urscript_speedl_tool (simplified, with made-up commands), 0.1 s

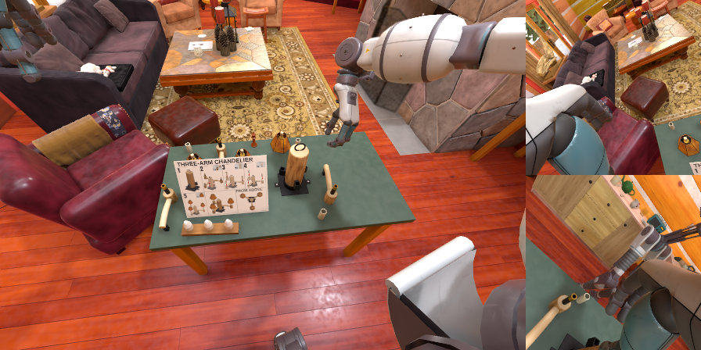R 244 517 548, -29 96 -3, 11 0 -99, 38, tips 21 29 153, 34 87 154, 9 87 154. L -392 163 385, 0 100 0, 42 0 -91, 119, tips 22 14 152, 30 -130 154, 6 -130 154. Base. Camera 1449, 0 81 59, 100 0 0

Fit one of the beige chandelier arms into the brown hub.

right: speedl(in_tool([0.070, -0.014, 0.114, 0.43, -0.12, 1.19]), a=5)
right: rq_move(173)
right: set_thumb([0.000, 0.000, 0.000])
right: set_index([0.000, 0.000, 0.000])
right: set_middle([0.000, 0.000, 0.000])
left: speedl(in_tool([0.000, 0.000, 0.000, 0.00, 0.00, 0.00]), a=5)
left: rq_move(0)
left: set_thumb([0.000, 0.000, 0.000])
left: set_index([0.000, 0.000, 0.000])
left: set_middle([0.000, 0.000, 0.000])
set_base([0.000, 0.000, 0.00])
